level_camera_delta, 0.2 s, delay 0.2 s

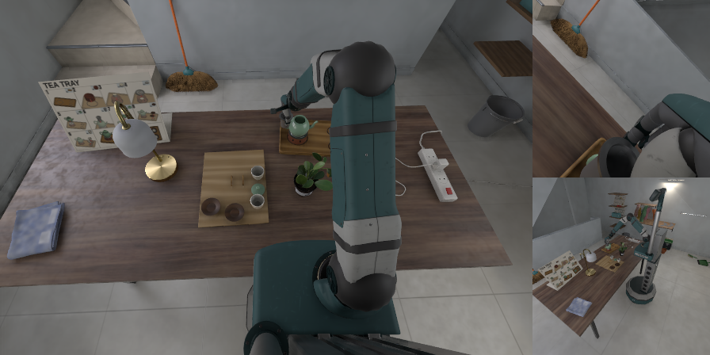R 79 678 671, 0 100 0, -12 0 99, 24, tips 15 19 124, 15 72 125, 6 45 63. Base. Head 0 60. Camera 848, 0 87 50, 100 0 0

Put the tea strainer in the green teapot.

R562477536500511500485t500508499i501493499m500500500 B500500500
